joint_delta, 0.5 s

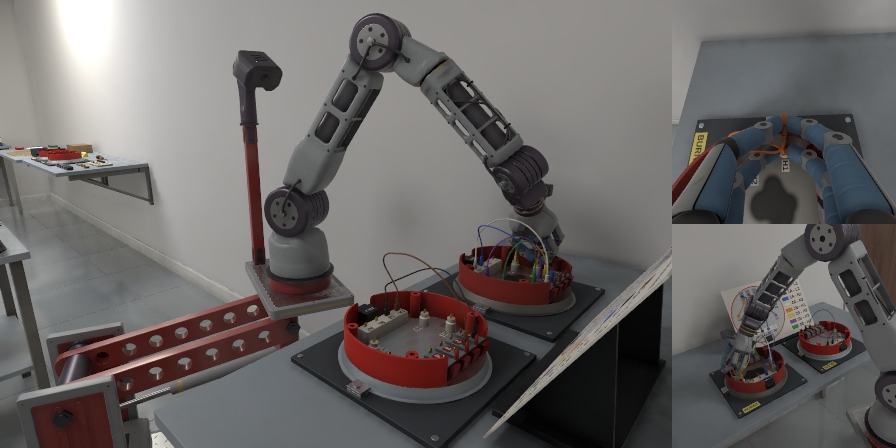R joints 47 26 111 54 43 -20, 795 -315 71, 55 23 -80, 37 -93 -1, 0, tips 19 -6 145, 18 8 146, -18 10 147, -18 -13 147. Torso joints 285. Base. Camera 23 -1037 414, 34 90 -27, 93 -36 -2

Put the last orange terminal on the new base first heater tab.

R499502499503500497500t499539469i500448449m500493498r500509499 B500500500
